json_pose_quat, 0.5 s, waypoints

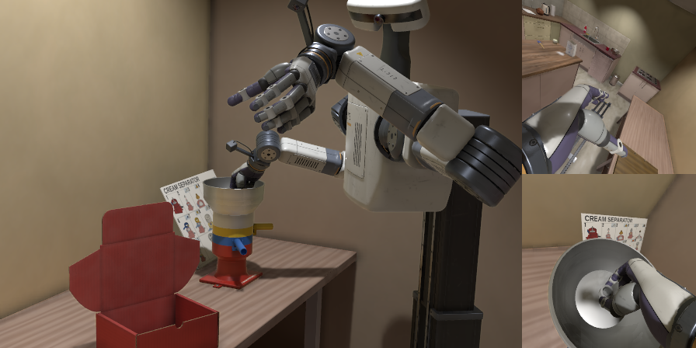R 334 -557 237, 25 5 -97, 21 -98 0, 10, tips 16 29 124, 16 64 125, 6 45 63, -10 43 56, -22 42 51. L 447 512 626, 87 16 -46, 19 -98 1, 96, tips 15 12 123, 21 -106 124, 4 -106 125, -13 -107 122, -28 -104 102. Base. Camera 596 1618 723, -15 -97 -18, -99 15 3
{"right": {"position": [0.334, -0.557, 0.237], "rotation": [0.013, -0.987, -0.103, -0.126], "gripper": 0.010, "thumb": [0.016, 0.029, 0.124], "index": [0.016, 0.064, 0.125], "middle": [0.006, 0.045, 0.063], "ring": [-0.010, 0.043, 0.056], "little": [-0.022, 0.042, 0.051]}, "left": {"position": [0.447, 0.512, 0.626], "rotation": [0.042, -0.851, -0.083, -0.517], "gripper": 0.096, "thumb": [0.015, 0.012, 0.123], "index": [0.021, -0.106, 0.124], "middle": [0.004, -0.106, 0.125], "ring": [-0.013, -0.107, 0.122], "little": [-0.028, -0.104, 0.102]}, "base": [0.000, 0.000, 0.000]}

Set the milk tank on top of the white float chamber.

{"right": {"gripper": 0.027, "thumb": [0.015, 0.017, 0.124], "index": [0.015, 0.077, 0.125], "middle": [0.006, 0.044, 0.069], "ring": [-0.010, 0.042, 0.058], "little": [-0.022, 0.041, 0.055]}, "left": {"position": [0.448, 0.512, 0.626]}}
